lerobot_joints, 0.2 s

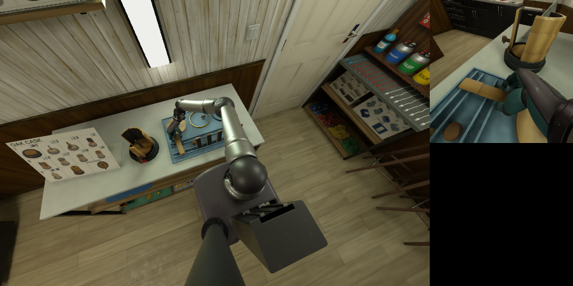R joints 10 104 61 46 -29 73 -70, 509 219 41, -52 -5 -85, -10 100 1, 16, tips 15 25 125, 15 68 126, 6 44 68, -10 40 61, -21 40 55. Torso joints 875. Base. Camera 2 133 919, 40 -15 -90, -35 -94 0
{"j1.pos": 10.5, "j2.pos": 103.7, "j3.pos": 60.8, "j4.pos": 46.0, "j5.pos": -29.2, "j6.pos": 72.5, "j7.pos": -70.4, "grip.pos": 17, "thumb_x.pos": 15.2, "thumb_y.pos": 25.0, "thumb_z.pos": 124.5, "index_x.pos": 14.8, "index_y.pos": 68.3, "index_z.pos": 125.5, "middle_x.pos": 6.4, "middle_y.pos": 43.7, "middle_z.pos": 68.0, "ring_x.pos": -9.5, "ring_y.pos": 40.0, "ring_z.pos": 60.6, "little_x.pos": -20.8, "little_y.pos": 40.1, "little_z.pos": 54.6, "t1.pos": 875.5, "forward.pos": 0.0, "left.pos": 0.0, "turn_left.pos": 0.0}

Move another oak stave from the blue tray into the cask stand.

{"j1.pos": 10.7, "j2.pos": 103.3, "j3.pos": 60.7, "j4.pos": 46.9, "j5.pos": -29.4, "j6.pos": 71.9, "j7.pos": -70.2, "grip.pos": 1, "thumb_x.pos": 16.0, "thumb_y.pos": 31.6, "thumb_z.pos": 123.4, "index_x.pos": 15.9, "index_y.pos": 63.1, "index_z.pos": 124.8, "middle_x.pos": 6.3, "middle_y.pos": 43.7, "middle_z.pos": 65.9, "ring_x.pos": -9.6, "ring_y.pos": 41.0, "ring_z.pos": 58.9, "little_x.pos": -20.6, "little_y.pos": 40.6, "little_z.pos": 53.8, "t1.pos": 875.5, "forward.pos": 0.0, "left.pos": 0.0, "turn_left.pos": 0.0}
